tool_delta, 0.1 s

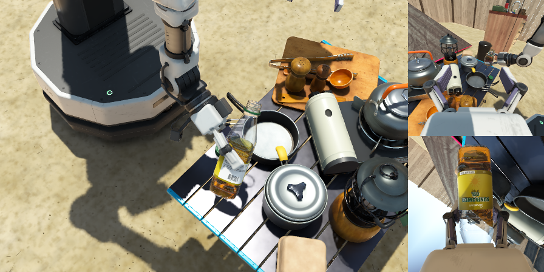R 109 859 439, 60 43 -67, 30 65 69, 57. L 270 703 744, -17 7 -98, -98 -10 17, 96. Camera 1395, 3 87 50, 100 -4 0

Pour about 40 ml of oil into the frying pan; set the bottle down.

R488507511512502487497 L500500500500500500500
